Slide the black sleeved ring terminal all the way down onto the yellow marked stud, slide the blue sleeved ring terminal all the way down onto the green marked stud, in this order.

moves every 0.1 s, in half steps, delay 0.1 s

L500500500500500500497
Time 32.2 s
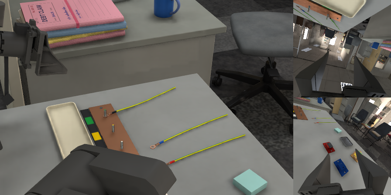C534 R534645350538536585583446486075 L453645495588531537458512590075

L503492512500490500500
L509480527498476502491
L525484530491466511500
L548494521482464524489
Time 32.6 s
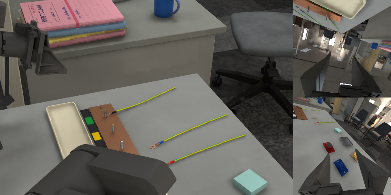C534 R534645350538536585583446486075 L454646495586534537456513589063

L563508504478466540500
L565532487474468559488
L568546475471470571500
L567550469470472575492
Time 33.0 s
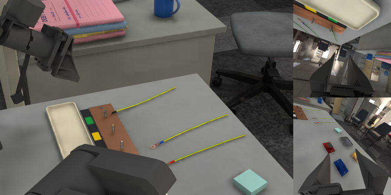C534 R534645350538536585583446486075 L463652491571561535449512585040

L562550461469474574500
L556546454467480570496
L546538457472486559500
L537526466478490542500
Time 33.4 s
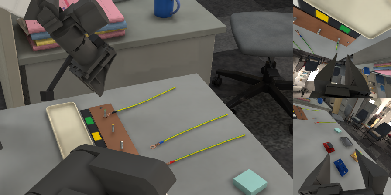C534 R534645350538536585583446486075 L477659485540587528439503579028

L523516473485494528500
L510508479
L502502484
L499500486495500507500
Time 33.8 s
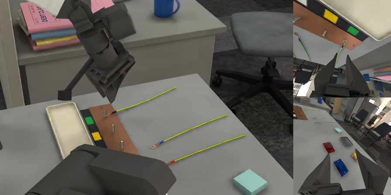C534 R534645350538536585583446486075 L481661484531592525437500577028

hold
hold
L518502498496508498497
L535506504497514494493
L543516512495520492500
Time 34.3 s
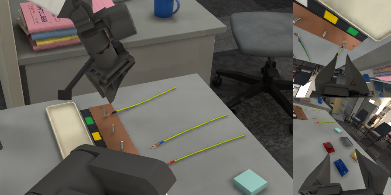C534 R534645350538536585583446486075 L481661484530592525436500577025

L550524517495524492496
L540538518495522494500
L526550517494518499500
L517552510496512500500
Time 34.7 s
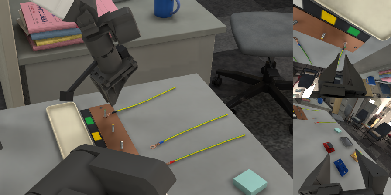C534 R534645350538536585583446486075 L483665485530593521442500582017

L509554507
L500552502496504502500
L496544500
L498536500496502502500
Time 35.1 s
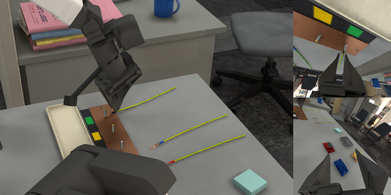C534 R534645350538536585583446486075 L484671486530593519445501584017

L498528502
L500524502
L498524502
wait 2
L498502500
L500484500
L506474503497500494500
L513470505499500490500
L513486507499498490500
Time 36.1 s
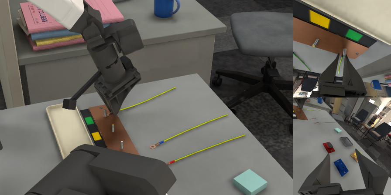C534 R534645350538536585583446486075 L484673486529594518446501584017

L509506505497498492500
L504520504498498496500
L500526502498498498500
L496528500
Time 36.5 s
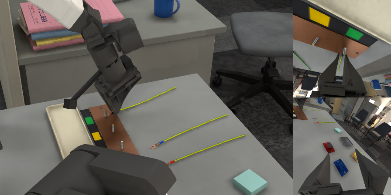C534 R534645350538536585583446486075 L484673487531593519445501584017

L496526500496500502500
hold
hold
L496524500496500502483
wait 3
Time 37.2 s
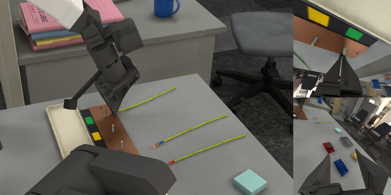C534 R534645350538536585583446486075 L484673487531593519445501584004

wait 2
L496504498
L498486498
L498470498496500500500
L498456498496500498500
L498446498498498498500
L496440498498496498500
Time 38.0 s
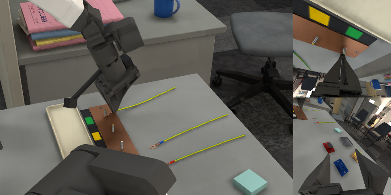C534 R534645350538536585583446486075 L484671487530593519445501584004

L497438494500490498500
L499446488504482498500
L503466474504472504500
L508484459505466508500
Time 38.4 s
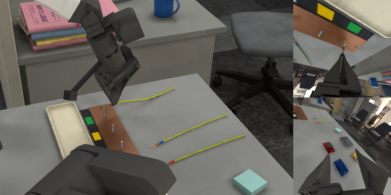C534 R534645350538536585583446486075 L485665486530593520442501581004

L516494444505464508500
L524504437505464506500
L519512446
L514514456
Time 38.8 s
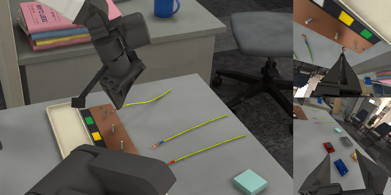C534 R534645350538536585583446486075 L488664478527593524434500575004

L513512474504486502500
L513512489504492500500
L512510497
L510506499504498500500
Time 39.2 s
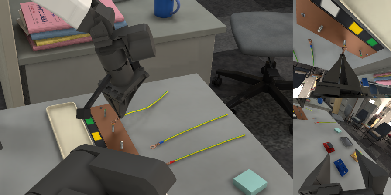C534 R534645350538536585583446486075 L489666473525594525430500571004

L508500499502500498500
L506492499502502498500
L506490499
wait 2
L517490490495500492500
L524492483491498489500
L517492488493498493500
L508494495498500496500
L504494498500502498500
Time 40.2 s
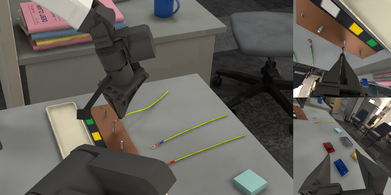C534 R534645350538536585583446486075 L489666473525594524429500571004

L504494500
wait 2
L518492496499498492500
L528490495499496486500
L520492496499498490500
L510494497500500496500
L504494498
hold
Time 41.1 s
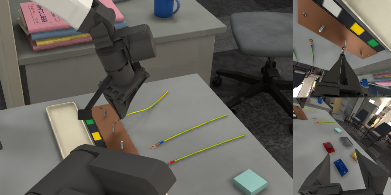C534 R534645350538536585583446486075 L489666473525594525429500571004

hold
L492496497500502504500
L484498498501502506500
L490496497500502504500
L500494496500500500500
L504494498
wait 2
L500508498500502504500
L498522498501502508500
L496528498501502510500
L494532499501500512500
L494528499
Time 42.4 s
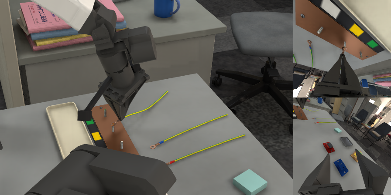C534 R534645350538536585583446486075 L489668473522594525429498571004

L494520499501500508500
L494516499
hold
hold
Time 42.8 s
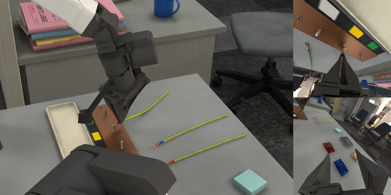C534 R534645350538536585583446486075 L489669473522594525429498570004

hold
L504504502504500496500
L514496503507498487500
L519494504508498481500
L521496504512496477500
L518496502511496475500
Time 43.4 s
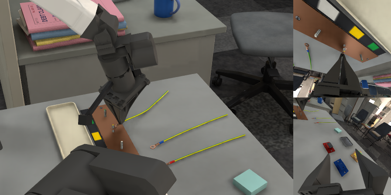C534 R534645350538536585583446486075 L489671473523594526429498570004

L516496502511496475500
L512498503510498479500
L510498501
L508496501
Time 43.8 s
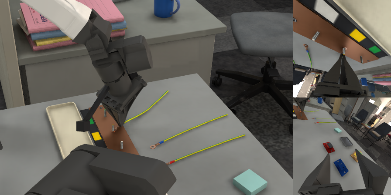C534 R534645350538536585583446486075 L489672473529591529429500570004

L506492501
hold
hold
L506492501505498493515
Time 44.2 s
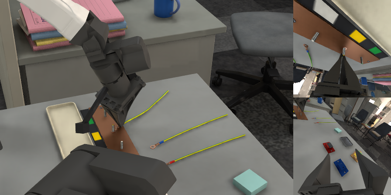C534 R534645350538536585583446486075 L489672473530591529429501570004

hold
hold
hold
hold
hold
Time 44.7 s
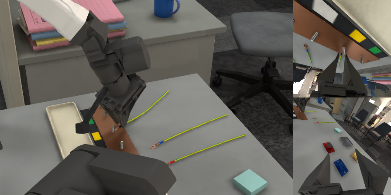C534 R534645350538536585583446486075 L489672473530590530428500570019

L502476500502498496500
L498462500502498498500
L498446498502500500500
L501434494500500500504
L522444480498506504500
L539466464497512508503
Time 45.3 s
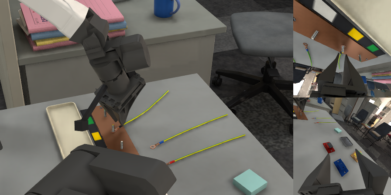C534 R534645350538536585583446486075 L489668473529591530429499570023

L559490446495520513500
L574518434494526517500
L575534432494528519500
L574532434495526515503
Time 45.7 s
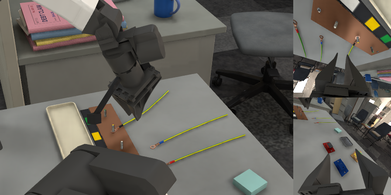C534 R534645350538536585583446486075 L499664468531591528432500574026

L565524443495522511500
L547516453
L527512467
L510510479499508508500
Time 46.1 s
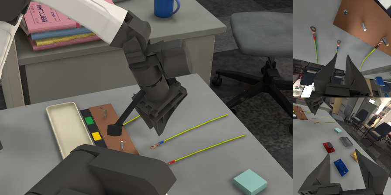C534 R534645350538536585583446486075 L512667460532592524440500580029

L497510486499506508500
hold
hold
hold
L503520488496506504496
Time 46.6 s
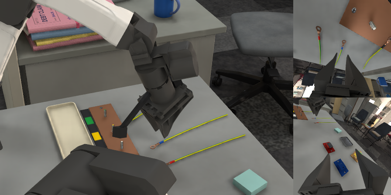C534 R534645350538536585583446486075 L513667459531592523440500580029

L509530489496506500490
L507544489496506502500
L505558491496506504500
L499564494
